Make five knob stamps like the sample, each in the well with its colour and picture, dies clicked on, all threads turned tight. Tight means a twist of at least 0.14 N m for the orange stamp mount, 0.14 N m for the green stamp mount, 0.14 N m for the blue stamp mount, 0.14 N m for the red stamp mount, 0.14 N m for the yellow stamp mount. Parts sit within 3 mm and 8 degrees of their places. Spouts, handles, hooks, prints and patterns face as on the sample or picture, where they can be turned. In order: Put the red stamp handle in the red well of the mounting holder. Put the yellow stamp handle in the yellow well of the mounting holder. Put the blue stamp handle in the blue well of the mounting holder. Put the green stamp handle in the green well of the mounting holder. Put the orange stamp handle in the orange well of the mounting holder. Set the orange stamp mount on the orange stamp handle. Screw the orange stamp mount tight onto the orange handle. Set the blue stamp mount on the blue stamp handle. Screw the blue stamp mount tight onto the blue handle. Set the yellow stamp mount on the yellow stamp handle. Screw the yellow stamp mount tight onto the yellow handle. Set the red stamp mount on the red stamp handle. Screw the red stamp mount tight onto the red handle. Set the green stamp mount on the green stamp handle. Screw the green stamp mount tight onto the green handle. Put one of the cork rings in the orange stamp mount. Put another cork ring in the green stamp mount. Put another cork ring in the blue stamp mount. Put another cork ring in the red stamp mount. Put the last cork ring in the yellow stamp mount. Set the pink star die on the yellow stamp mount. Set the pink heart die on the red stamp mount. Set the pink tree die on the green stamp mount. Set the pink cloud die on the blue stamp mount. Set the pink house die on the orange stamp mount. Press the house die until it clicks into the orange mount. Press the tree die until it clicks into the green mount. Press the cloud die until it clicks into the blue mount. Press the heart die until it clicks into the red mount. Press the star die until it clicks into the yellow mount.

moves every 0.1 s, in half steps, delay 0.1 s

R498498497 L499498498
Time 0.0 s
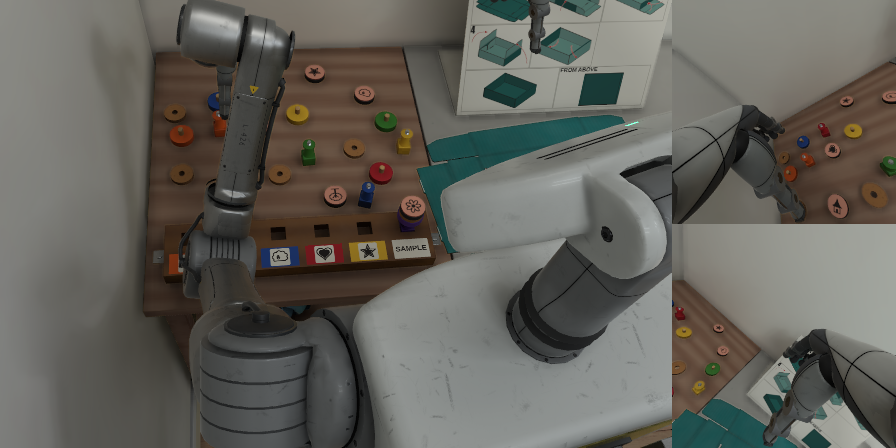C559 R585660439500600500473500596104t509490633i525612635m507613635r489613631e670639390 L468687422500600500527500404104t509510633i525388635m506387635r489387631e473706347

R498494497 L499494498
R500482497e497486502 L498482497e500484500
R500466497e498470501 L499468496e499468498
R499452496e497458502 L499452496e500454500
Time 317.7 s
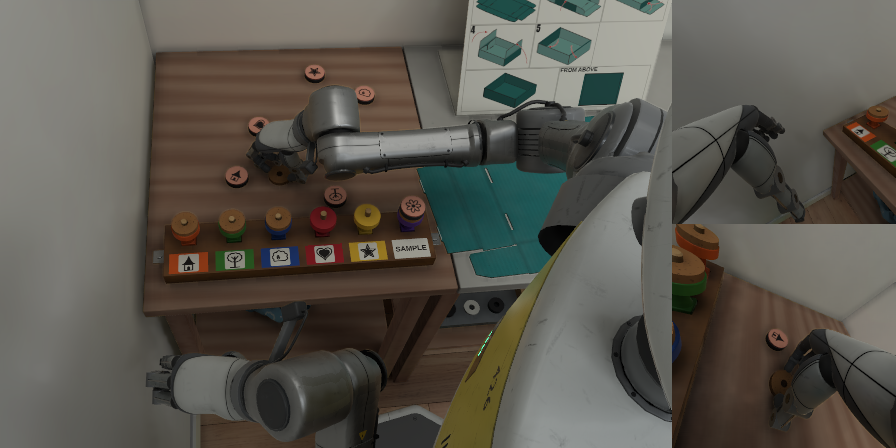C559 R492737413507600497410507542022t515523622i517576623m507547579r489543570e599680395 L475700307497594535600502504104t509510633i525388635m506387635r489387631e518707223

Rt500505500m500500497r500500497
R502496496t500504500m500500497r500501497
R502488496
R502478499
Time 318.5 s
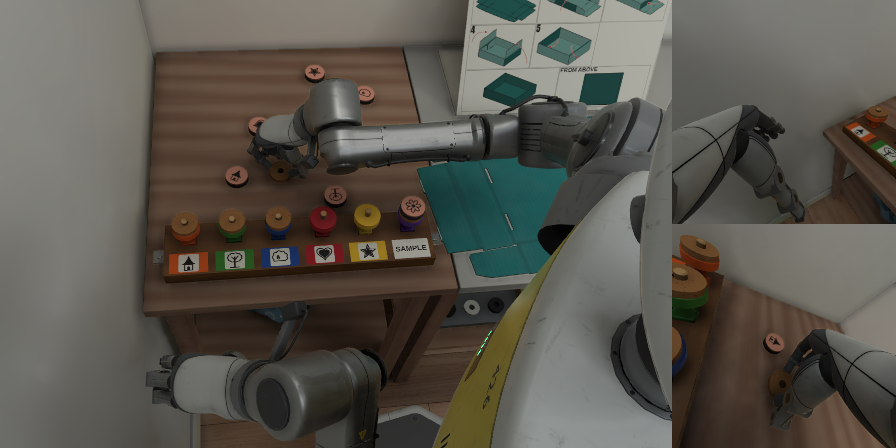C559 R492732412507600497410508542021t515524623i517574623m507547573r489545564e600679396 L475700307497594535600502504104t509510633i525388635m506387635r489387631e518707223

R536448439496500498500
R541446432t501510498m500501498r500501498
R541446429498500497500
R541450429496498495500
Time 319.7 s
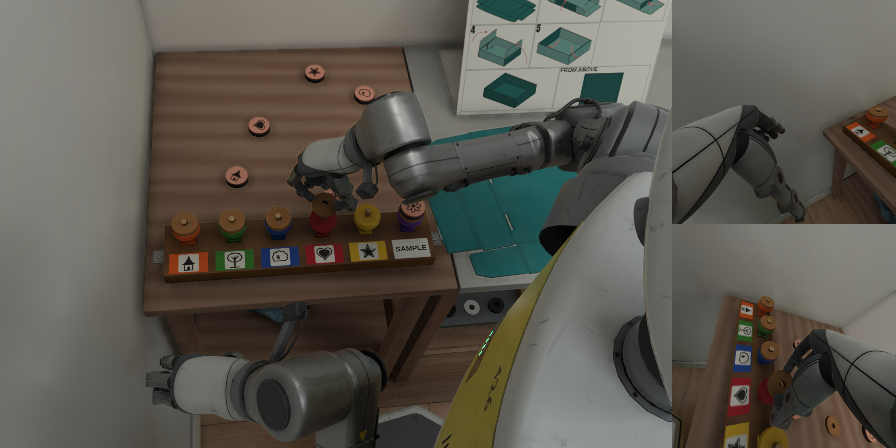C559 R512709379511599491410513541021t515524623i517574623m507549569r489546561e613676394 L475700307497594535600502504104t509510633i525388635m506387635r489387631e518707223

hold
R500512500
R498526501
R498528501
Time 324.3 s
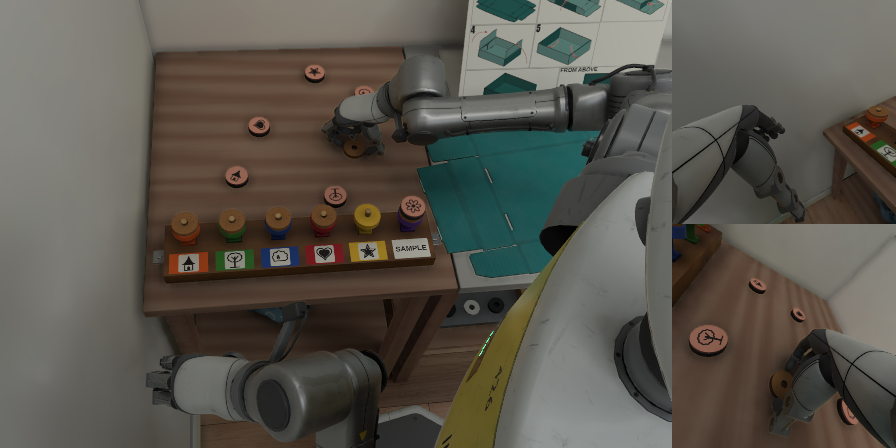C559 R527737430506600499407506535030t514518623i517581623m507547580r489544571e629662398 L475700307497594535600502504104t509510633i525388635m506387635r489387631e518707223

Rt501505499i501495500
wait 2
Rt500502500i500496501
hold
Rt501504500i500496501
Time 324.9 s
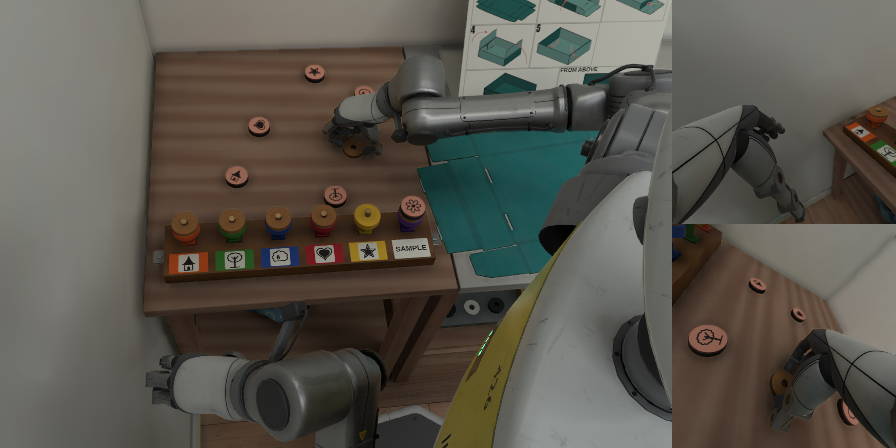C559 R527737430506600498407507535023t515522622i517577623m507547580r489544571e629662398 L475700307497594535600502504104t509510633i525388635m506387635r489387631e518707223

R505504496t500502499i500499500
Rt500504499i500496499m500500498r500500498
Rt500506498i501493498m500500496r500500497
Rt500506499r500500497
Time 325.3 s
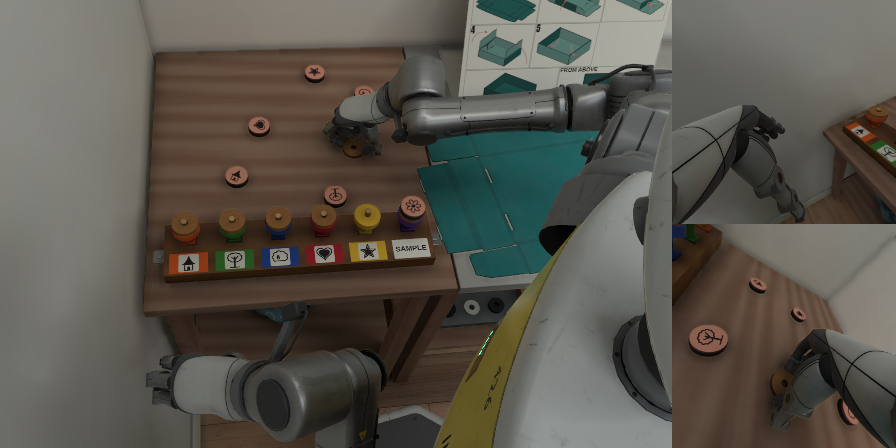C559 R527738430507600498407507535022t515524622i517576622m507547579r489544570e629662398 L475700307497594535600502504104t509510633i525388635m506387635r489387631e518707223

Rt500507499i501493499m500500497r500500497
Rt500507499m500500497r500500497
R503494498t500507499i501493499m500500497r500500497
R503486498t500507499m500500497r500501497
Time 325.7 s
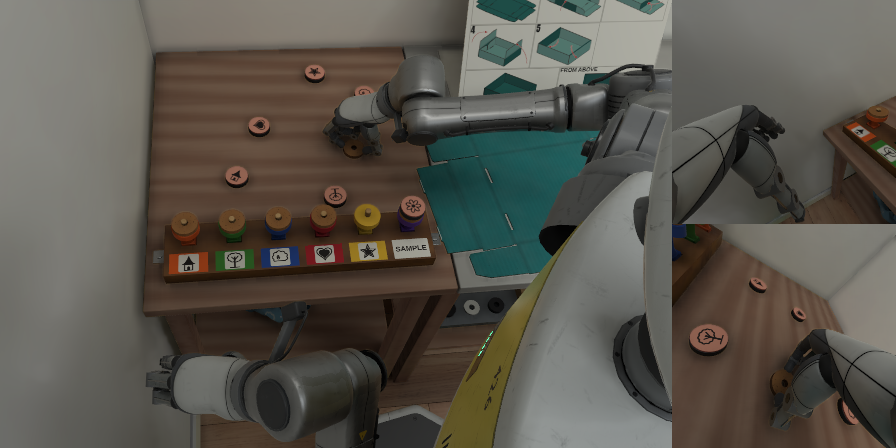C559 R527738430507600498407507535021t515524621i517576622m507547574r489544566e629662398 L475700307497594535600502504104t509510633i525388635m506387635r489387631e518707223

R503478498t500507499m500500497r500501497
R501470494500496500500
R502466483499484498500t500508499m500500497r500501497
R502464468499472498500t500507499m500500497
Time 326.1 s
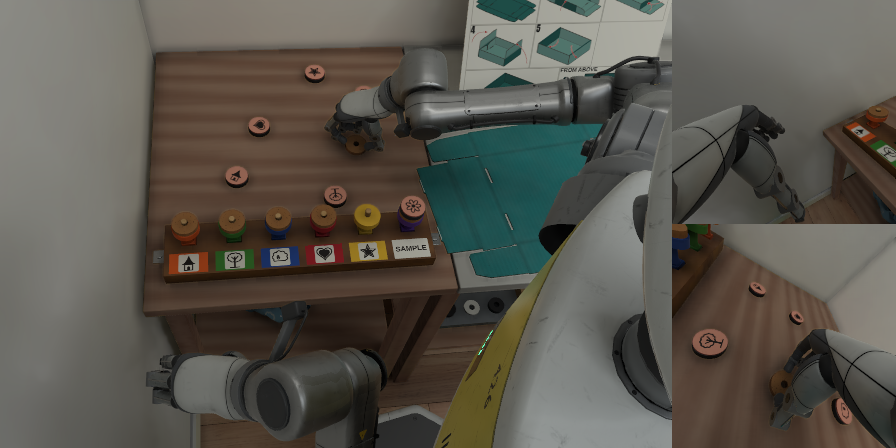C559 R528733430507600498406507533021t515524622i518575623m507547571r489545563e630659399 L475700307497594535600502504104t509510633i525388635m506387635r489387631e518707223

R503462452500464497500t500507498m500501498
R504460438500462497500t500507498m500501498r500501499
R505458429498462497500t500509498i501493498
R506460427498464497500
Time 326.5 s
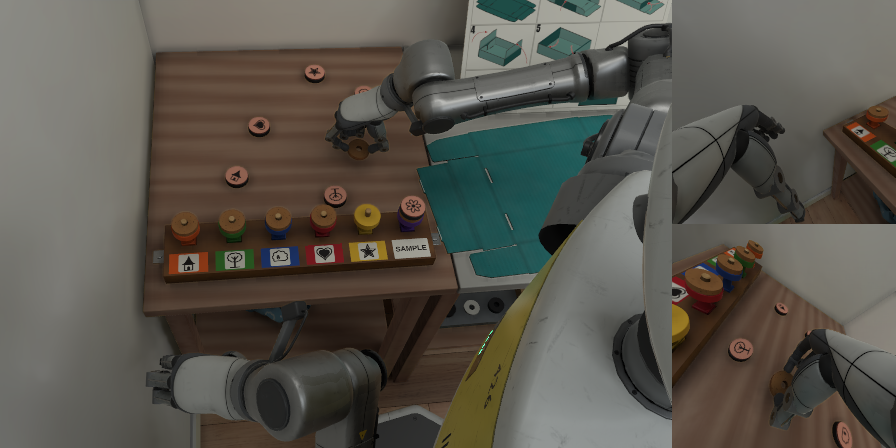C559 R529725418510600501401510506021t515524622i518574623m507548568r489546560e632645405 L475700307497594535600502504104t509510633i525388635m506387635r489387631e518707223

R505462425498464497500
R505462425498462497500
R506462427498462497500
R507462425498462497500
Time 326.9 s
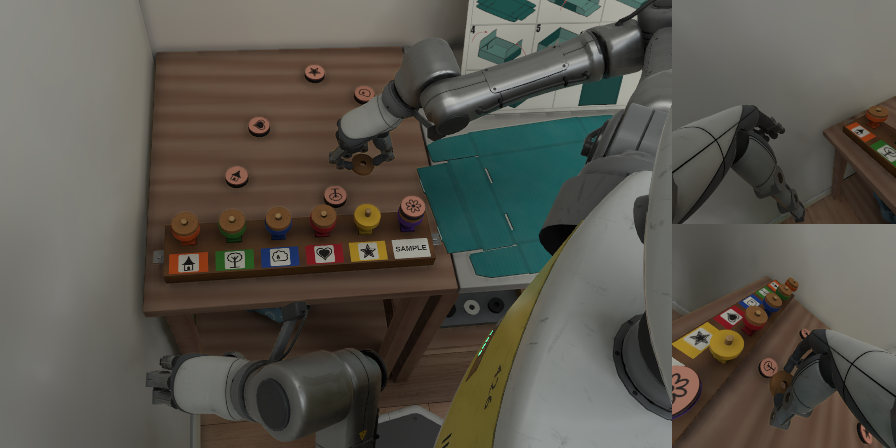C559 R530717403511599503403512480021t515524623i518574623m507548567r489547560e631635410 L475700307497594535600502504104t509510633i525388635m506387635r489387631e518707223

R506464424498462497500
R505464425496462495500
R504468431495462497500
R504474438495464497500
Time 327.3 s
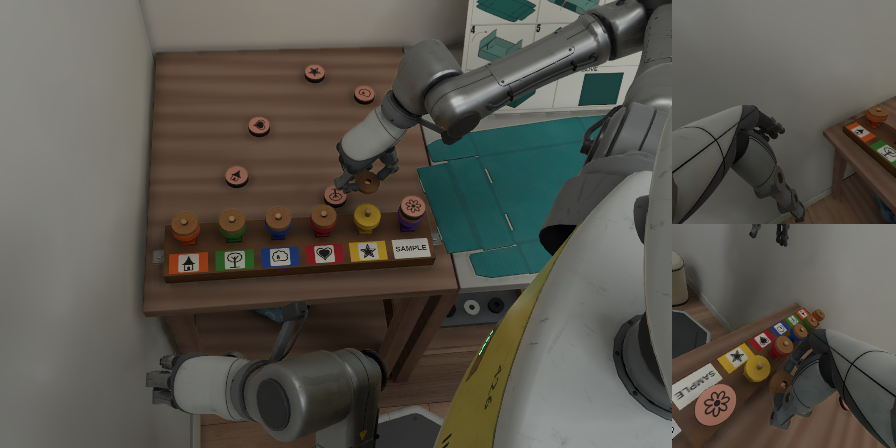C559 R531711391512599505411513457021t515524623i518574623m507548567r489547560e628630413 L475700307497594535600502504104t509510633i525388635m506387635r489387631e518707223

R505484448496464498500
R503492462496464498500
R503498478498476497500
hold
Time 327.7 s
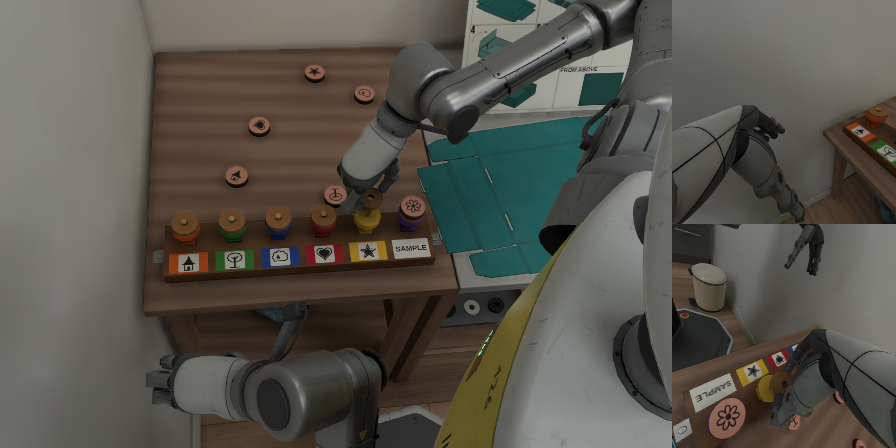C559 R531709382513599506424513436021t515524623i518574623m507548567r489547560e623627416 L475700307497594535600502504104t509510633i525388635m506387635r489387631e518707223

hold
hold
R500512497
R499526496
R501530494
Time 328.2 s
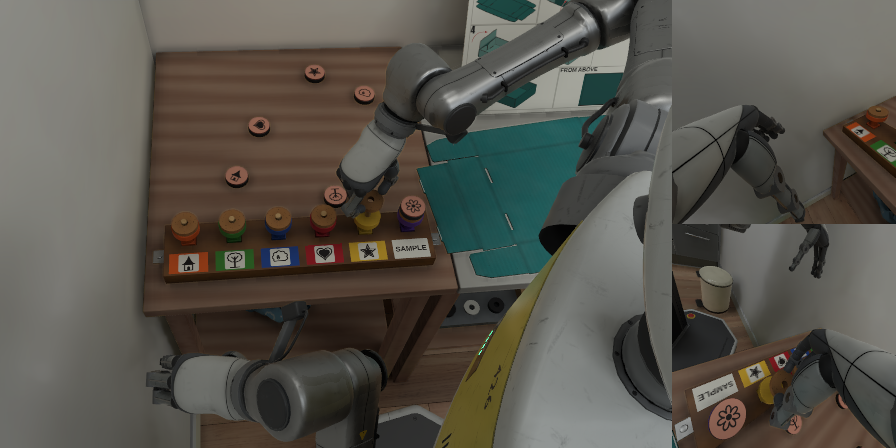C559 R531711381513599506425514435021t515524623i518574623m507548567r489547560e622630416 L475700307497594535600502504104t509510633i525388635m506387635r489387631e518707223

R500522497
R500516497
R500516497
R502518496
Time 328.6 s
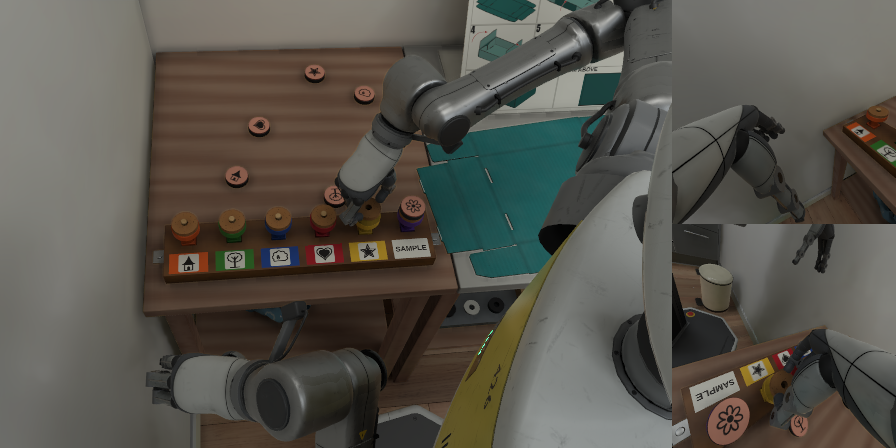C559 R531715381513599506425514435021t515524623i518574623m507548567r489547560e622634415 L475700307497594535600502504104t509510633i525388635m506387635r489387631e518707223

R502518499
R502510499
hold
hold
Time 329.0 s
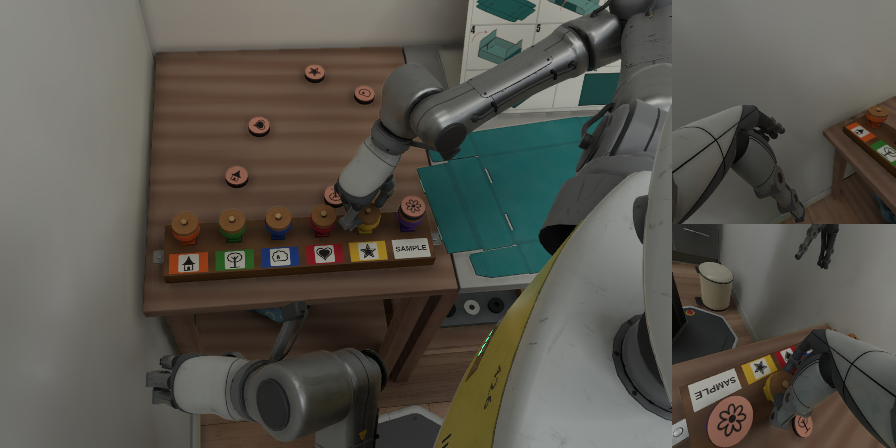C559 R531718381513599506425514435021t515524622i518575623m507548567r489547560e622636414 L475700307497594535600502504104t509510633i525388635m506387635r489387631e518707223

Rt500507499i500494499
R500498497t500502500i500498500
Rt500499500i500501500
R502496499
Rt500499500i500501500
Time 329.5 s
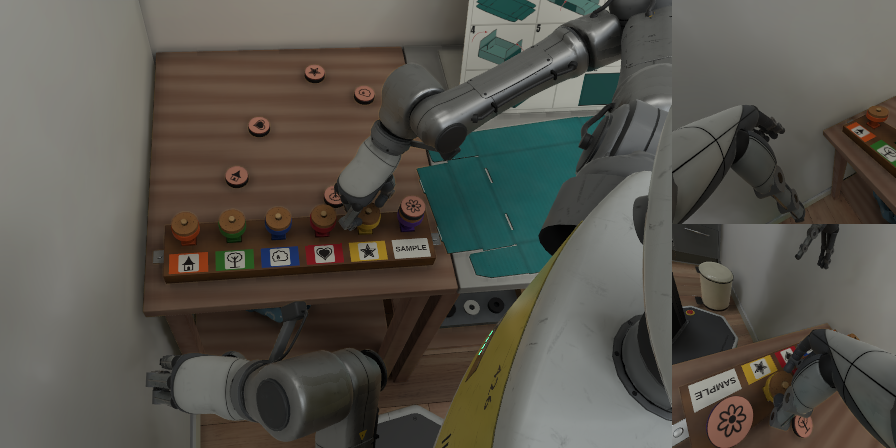C559 R531718381513599506425514435022t515523623i517575623m507548567r489547560e622636414 L475700307497594535600502504104t509510633i525388635m506387635r489387631e518707223

R500494497t500499500i500501500
R500488497t500497500i500503500
R500478500t499494502i499507502m500499504r500499503
R497468512t498492505i499510505m500499506r500499505
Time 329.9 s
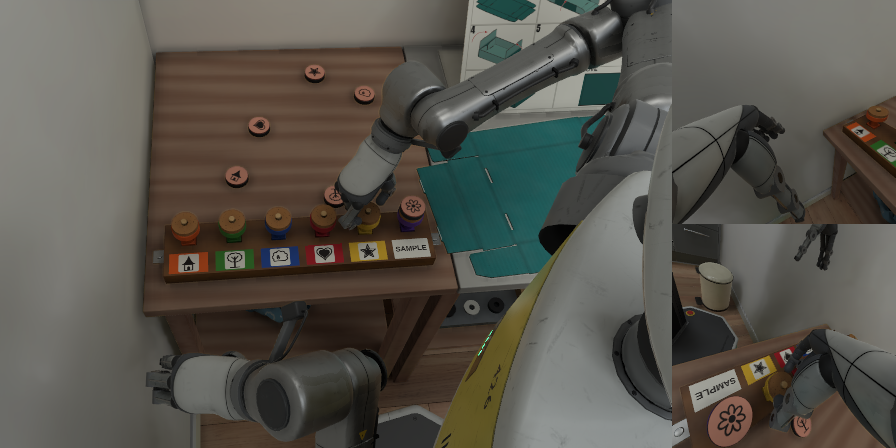C559 R531717381513599506425514435025t515522623i517578623m507548567r489547560e622635414 L475700307497594535600502504104t509510633i525388635m506387635r489387631e518707223

R491460527t498494504m500500508r500499506
R486456547m500500507r500499506
R482460558m500500506r500499505
R484476551r500498504
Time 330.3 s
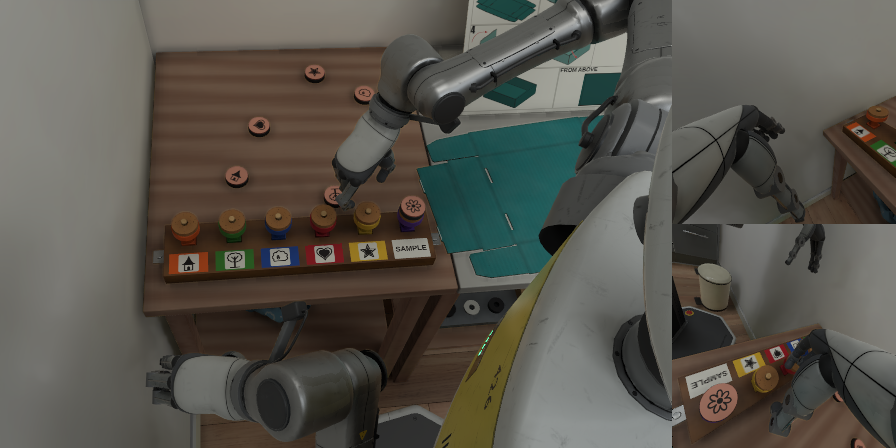C559 R529709388513599506425514435036t513515627i516587628m507547577r489545568e620626417 L475700307497594535600502504104t509510633i525388635m506387635r489387631e518707223

R489492537m500500502r500499503
R496500518m500500501
hold
hold
